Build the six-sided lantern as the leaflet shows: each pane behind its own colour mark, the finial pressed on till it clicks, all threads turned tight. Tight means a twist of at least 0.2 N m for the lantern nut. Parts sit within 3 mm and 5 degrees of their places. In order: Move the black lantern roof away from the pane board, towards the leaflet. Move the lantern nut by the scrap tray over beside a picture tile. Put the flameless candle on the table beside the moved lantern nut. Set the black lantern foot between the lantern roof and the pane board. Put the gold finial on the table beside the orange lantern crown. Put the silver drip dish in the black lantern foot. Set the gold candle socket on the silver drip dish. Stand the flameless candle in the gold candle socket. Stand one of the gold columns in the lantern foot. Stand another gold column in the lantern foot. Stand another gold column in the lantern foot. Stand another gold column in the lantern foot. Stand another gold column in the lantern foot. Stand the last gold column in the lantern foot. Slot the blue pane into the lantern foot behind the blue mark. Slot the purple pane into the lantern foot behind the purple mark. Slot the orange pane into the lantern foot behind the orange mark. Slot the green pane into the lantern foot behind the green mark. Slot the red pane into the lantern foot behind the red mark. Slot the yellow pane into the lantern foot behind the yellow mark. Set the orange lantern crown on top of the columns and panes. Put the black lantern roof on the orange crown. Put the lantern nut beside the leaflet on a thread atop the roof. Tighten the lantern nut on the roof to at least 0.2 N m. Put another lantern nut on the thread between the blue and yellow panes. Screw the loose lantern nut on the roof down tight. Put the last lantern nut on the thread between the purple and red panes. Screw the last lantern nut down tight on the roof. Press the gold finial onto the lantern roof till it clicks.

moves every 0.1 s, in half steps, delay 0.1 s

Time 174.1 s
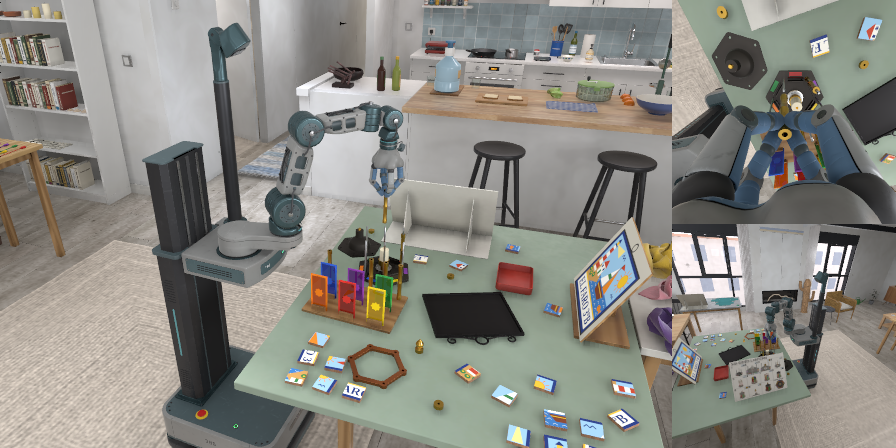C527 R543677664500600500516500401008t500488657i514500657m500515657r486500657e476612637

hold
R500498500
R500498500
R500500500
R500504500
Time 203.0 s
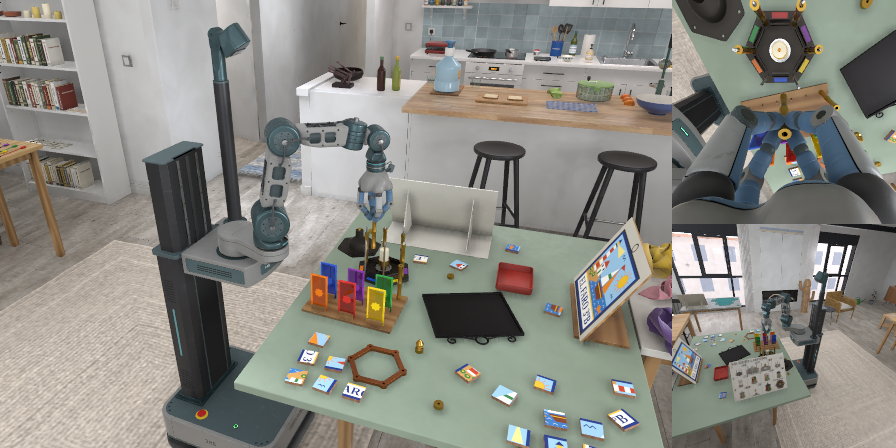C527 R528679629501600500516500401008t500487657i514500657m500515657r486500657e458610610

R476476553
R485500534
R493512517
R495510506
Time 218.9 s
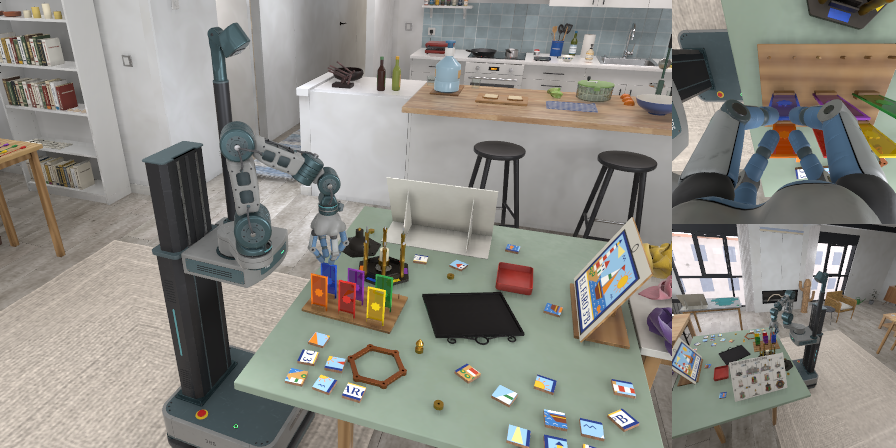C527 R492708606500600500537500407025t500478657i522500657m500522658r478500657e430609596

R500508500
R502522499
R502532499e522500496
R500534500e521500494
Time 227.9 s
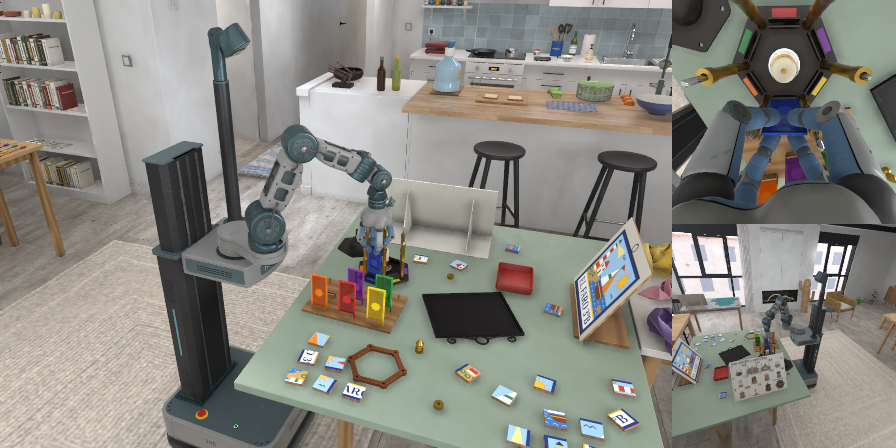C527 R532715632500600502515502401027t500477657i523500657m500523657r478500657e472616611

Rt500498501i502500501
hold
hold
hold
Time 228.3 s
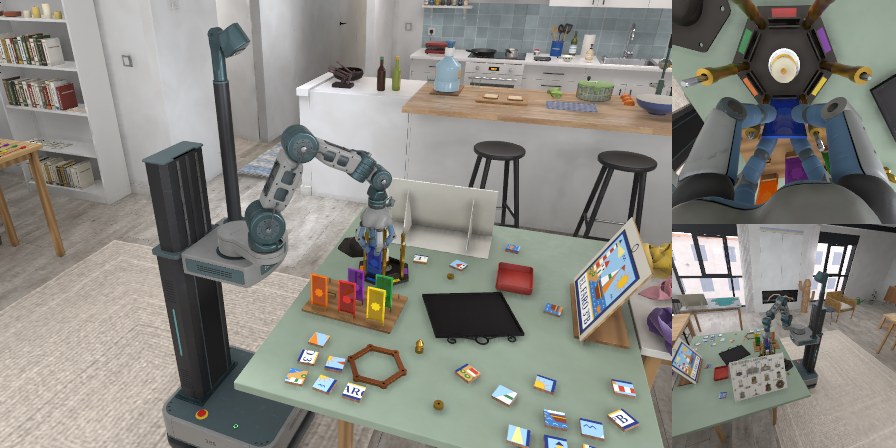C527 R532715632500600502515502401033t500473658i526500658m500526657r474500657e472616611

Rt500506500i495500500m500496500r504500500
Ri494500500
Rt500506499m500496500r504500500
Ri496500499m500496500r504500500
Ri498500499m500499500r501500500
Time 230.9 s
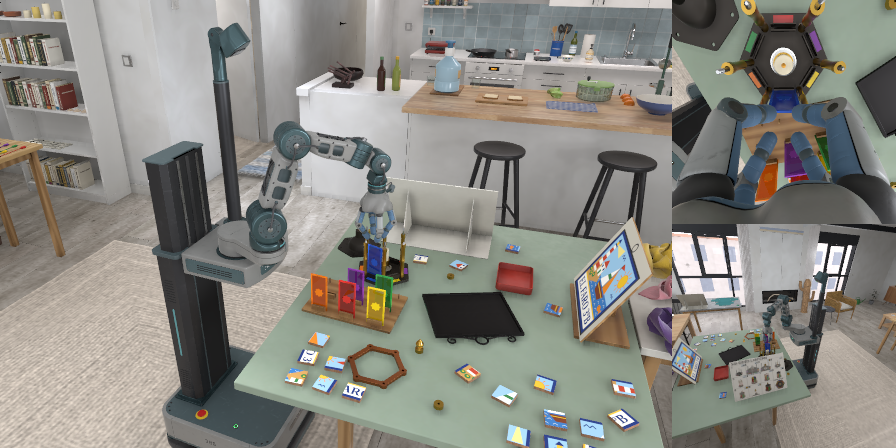C527 R531697631501600500516500401030t500476658i525500658m500525657r475500658e463612609

R470482436501488502500t500504499i494500498m500494498r506500498
R461516420499484502500t500499500i501500500m500501500r499500500
R457536411498482501500t500499501i501500501m500501501r499500501
R454542409500482500500r498500501
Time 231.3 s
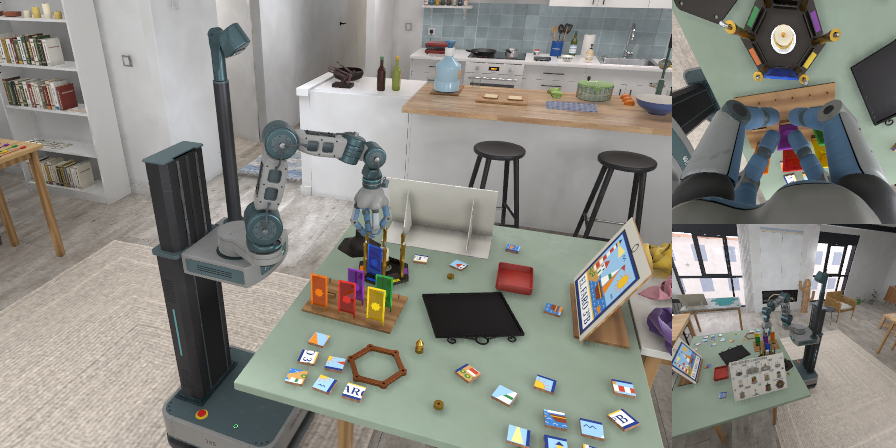C527 R524695617500600500526500403024t500478657i521500656m500521656r479500656e455611602

R455542413500484500500
R461542420500486500500
R473540443t500500499
R484536467500496500500
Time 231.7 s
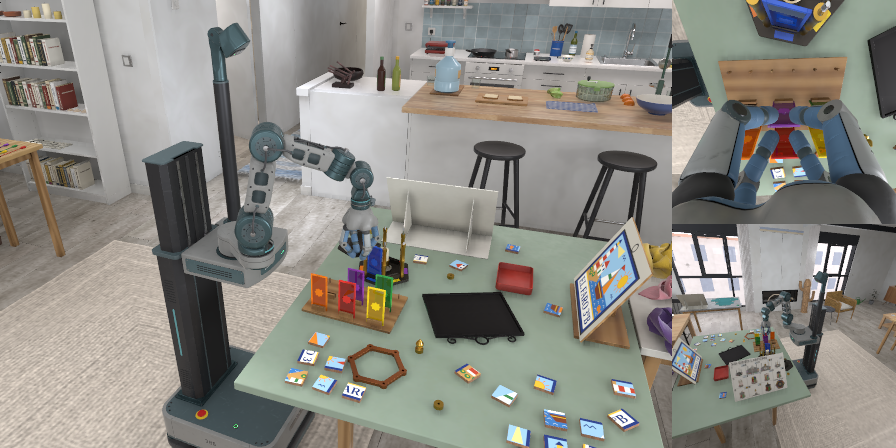C527 R516705599501600500536500407027t500477658i523500658m500523658r478500657e449611597

R494522487
R499506496498500501500
hold
hold
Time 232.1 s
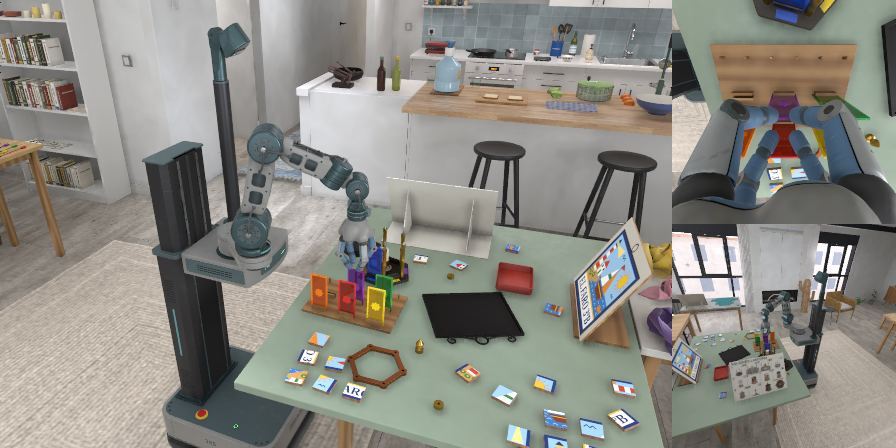C527 R514708596500600500537500407027t500477657i523500658m500523658r478500657e450611596

R501516502
R501532502
R501536502
R500530500
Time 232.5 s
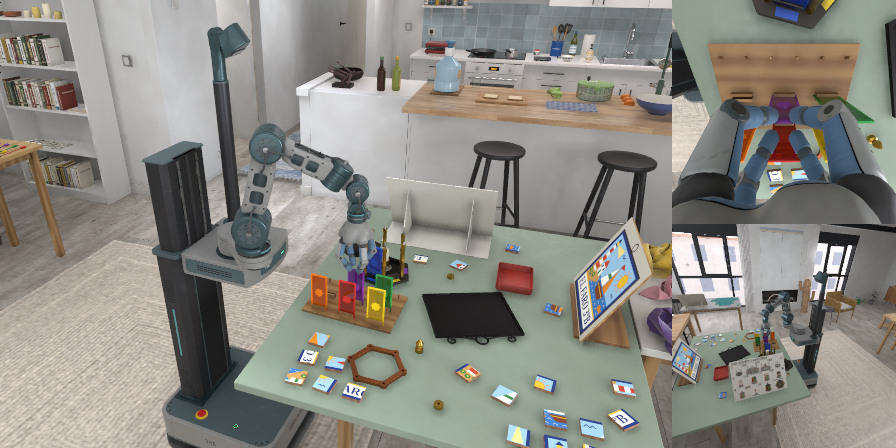C527 R514713596500600500537500407027t500477657i523500658m500523658r478500657e452611596

R499518498
Rt500504500i494500500m500495500r505500500
hold
Rt500504500i494500500m500495500r505500500
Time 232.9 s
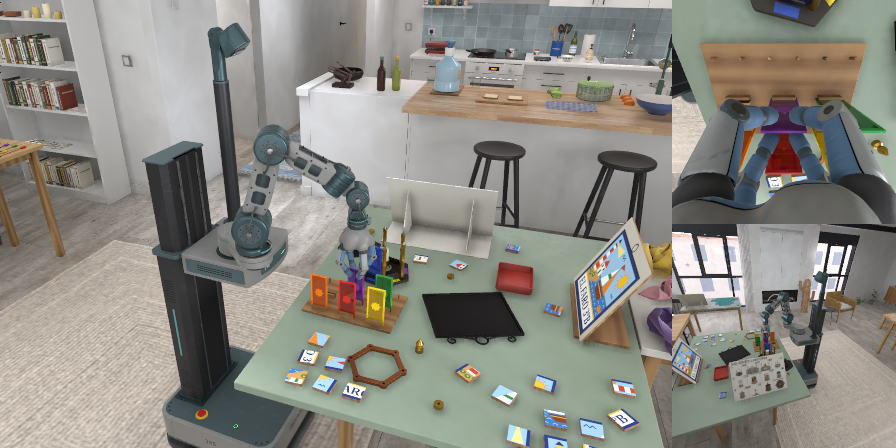C527 R514716596500600500537500407022t500479657i520500658m500521658r480500657e454612596

Rt500504500i494500500m500494500r505500500
Rt500504500i494500500m500495500r505500500
Rt500504500i494500500m500494500r505500500
Rt500504501i499500500m500499500r505500500
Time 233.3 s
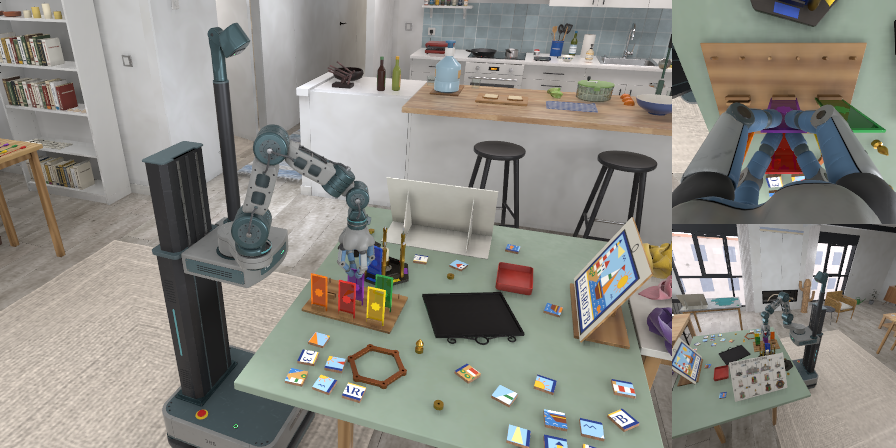C527 R514716596500600500537500407012t500484657i514500658m500515658r485500658e453612596

Rt500502500i500500499m500500499r500500499
Rt500504498i490500495m500491496r508500496
Rt500507495i482500491m500484492r514500492
Rt500511493i478500488m500479489r519500489
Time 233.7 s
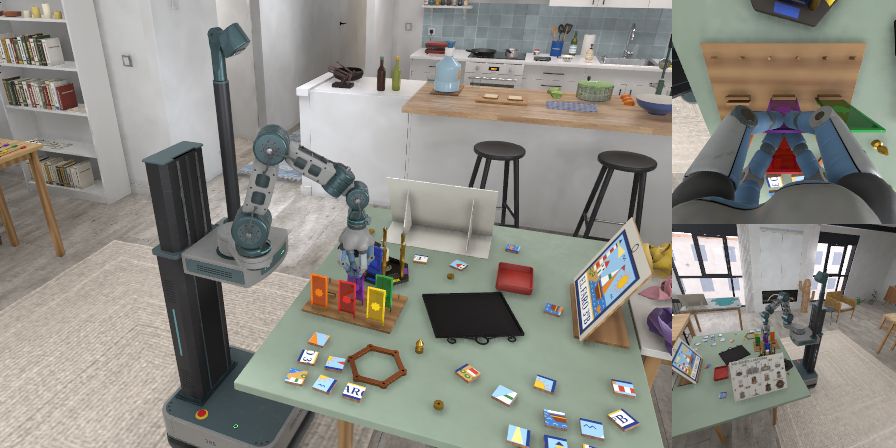C527 R514716596500600500537500407008t500487657i512500658m500513658r487500657e453612596

Rt500510494i480500489m500481489
R501494502
R501472502i481500489
R503448503500498500500
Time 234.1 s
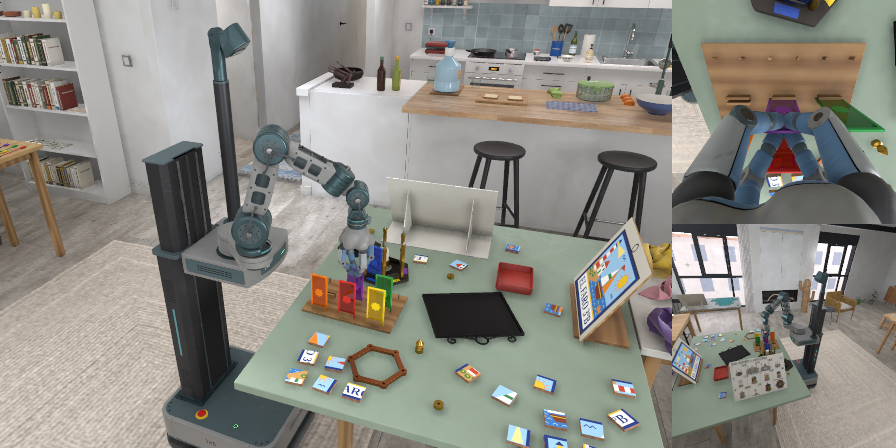C527 R515714596500600500537500407006t500487656i512500658m500513657r487500657e452611596

R509422510500488500500
R518406520500474500500
R529406533501454502500
R538416543501438502500
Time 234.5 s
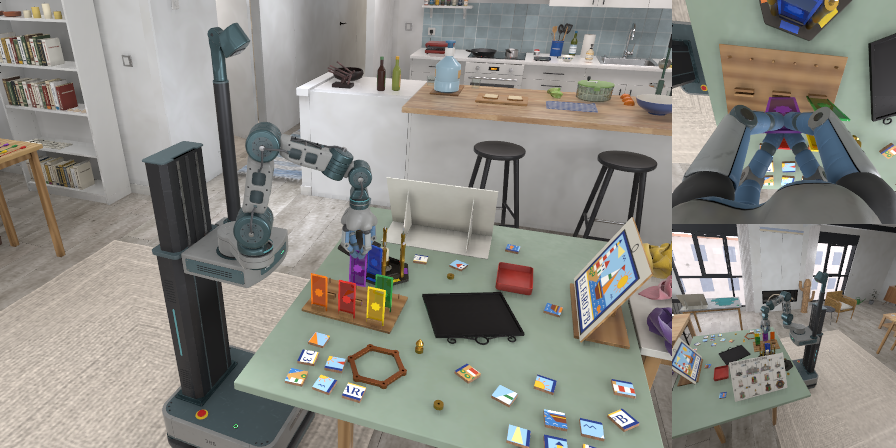C527 R518695600501600500554500416006t500487656i512500658m500513657r487500657e448610598

R546424549500430500500
R550430554500428500500e542508515
R553434557498428501500
R553438559498426501500
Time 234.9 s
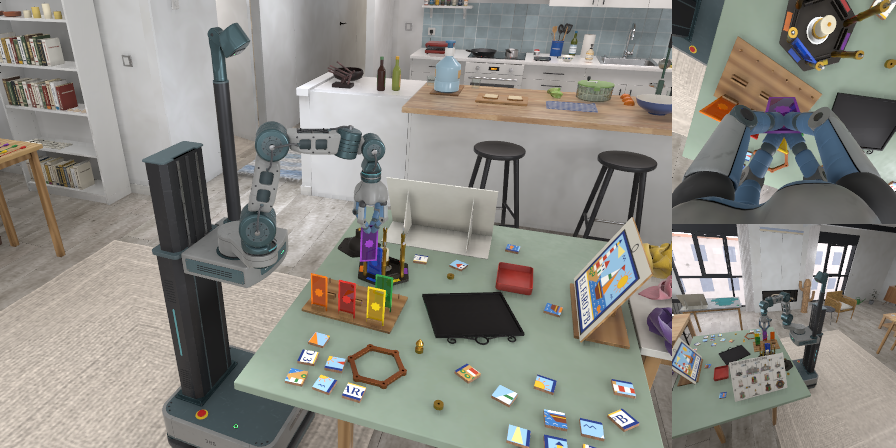C527 R528680611501600500589499454006t500487656i512500658m500513657r487500657e456611602

R557442564501426502500
R559448566501428502500
R561456565500430500500e570510554
R562462569500430500500e568508565
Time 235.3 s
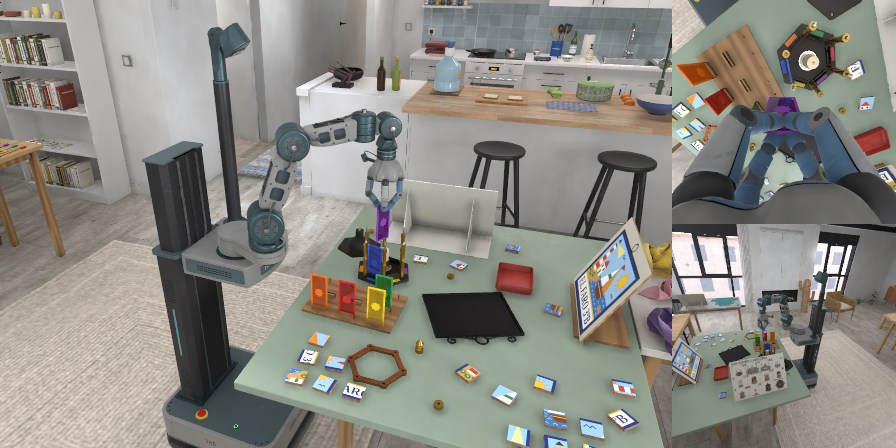C527 R540668624500600500600500505006t500487656i512500658m500513657r487500657e470614610

R564466573500428500500
R565474570500430500500
R558498560499440498500
R547526553499454498500
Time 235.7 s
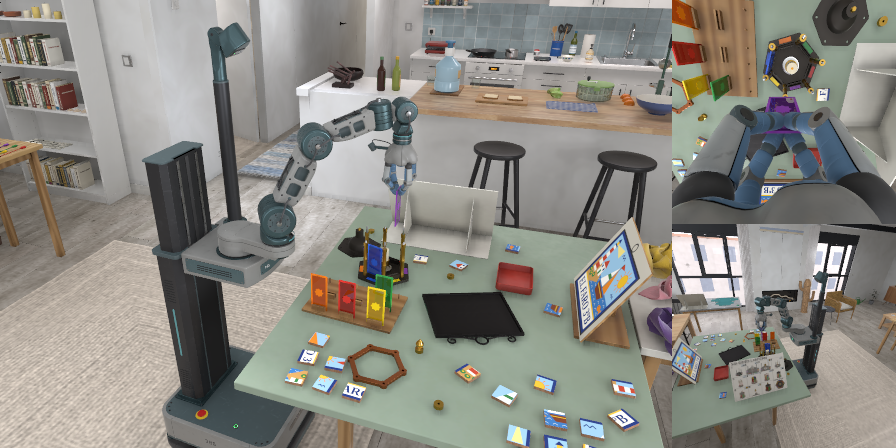C527 R553663639500600500586500551006t500487656i512500658m500513657r487500657e486619623

R531558534499470498500
R517580516500484500500
R507576504
R501556502e491496498
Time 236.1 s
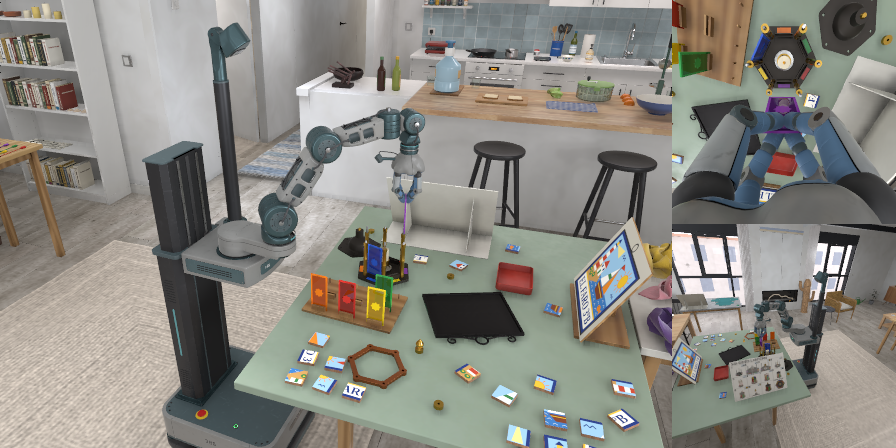C527 R558677644499600500577501563006t500487656i512500658m500513657r487500657e489621624

R498530501
R500510500
hold
hold
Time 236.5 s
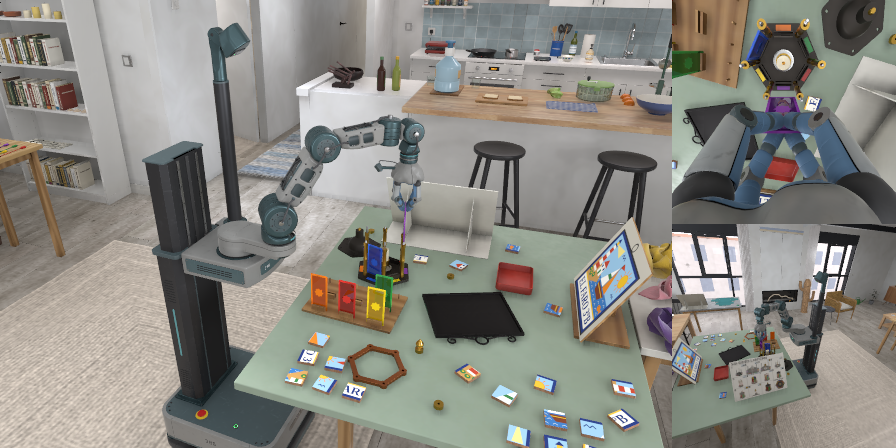C527 R558681644500600500577500563006t500487656i512500658m500513657r487500657e488621624

R501512502502498501500
R501524502e511510486
R500540500502498501500e507514483
R499550496502498501500
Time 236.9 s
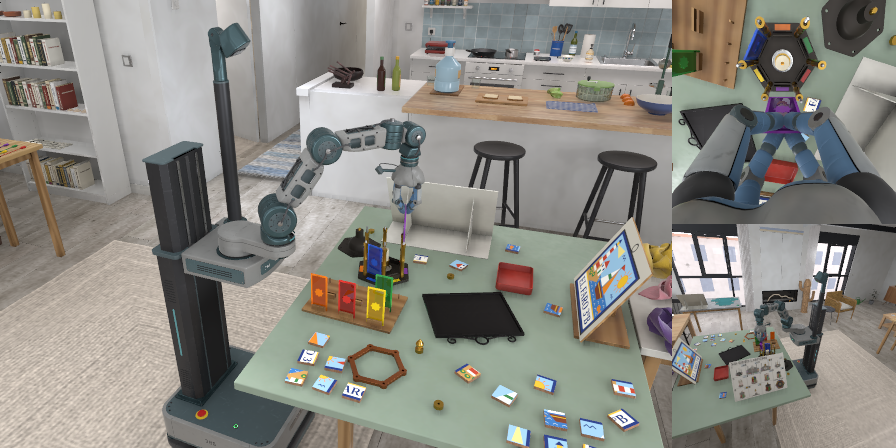C527 R558686644499600501577500564006t500487656i512500658m500513657r487500657e490622622

R498562499
R500572500502500499500t500508495i481501488r517501490
R499576498i481501488r517501490
R499572498502500499500i481501489r517501491
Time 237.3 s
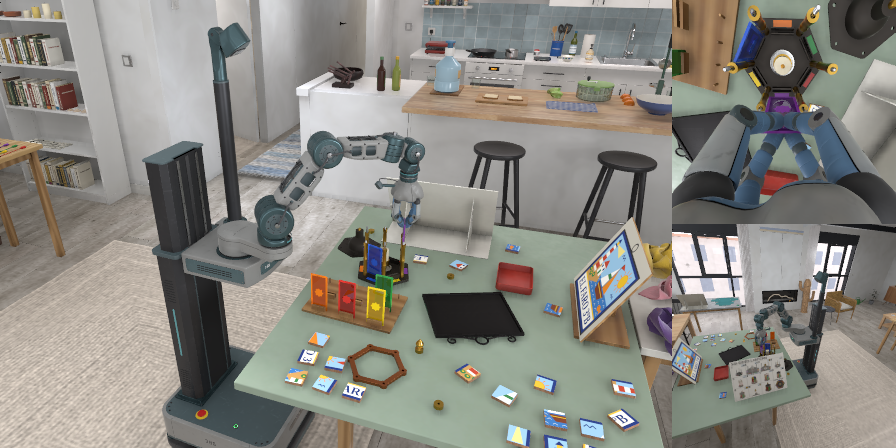C527 R558701644498600502576500565006t500487656i512500657m500513657r488500657e491625621

R499558498i481501489r517501491
R499540498502500499500i481501489r517501491
R499520498i481501489r517501490
Ri481501489r517501490
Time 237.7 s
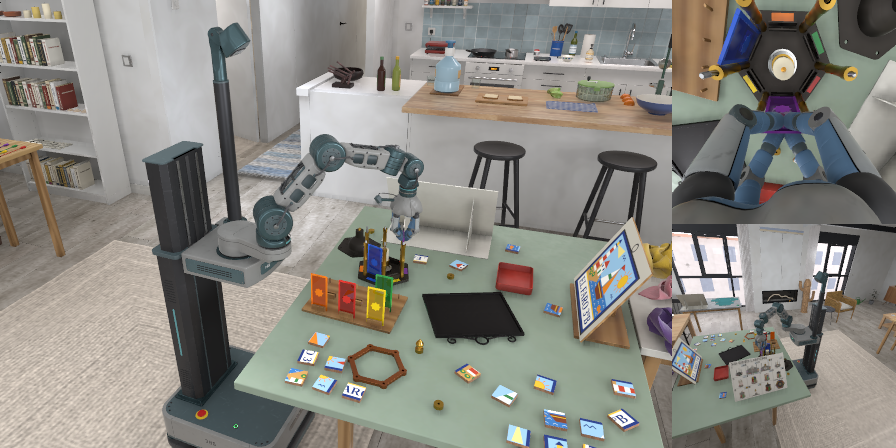C527 R558711644498600503576499565006t500487656i512500657m500513657r488500657e492627621

Rt500508496i481501489r517501490
Ri481501489r517501490
R500500500i481501489r517501490
R500504500i481501489r517501490
R500510500i481501489r517501490
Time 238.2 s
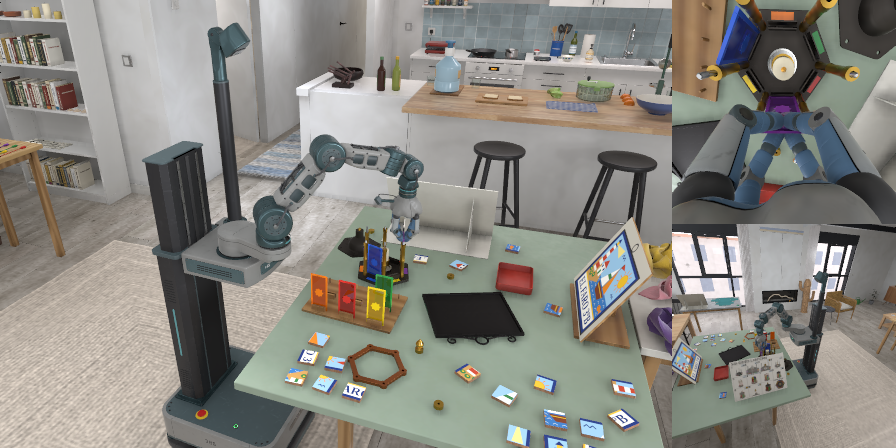C527 R558711644499600503576499565006t500487656i512500657m500513657r488500657e492627621

R500512500i481501489m501481489r517501490
R500510500i481501489m501481489r517501490
R500510500i481501489m501481489r517501490
R500512500i481501489m501481489r517501490
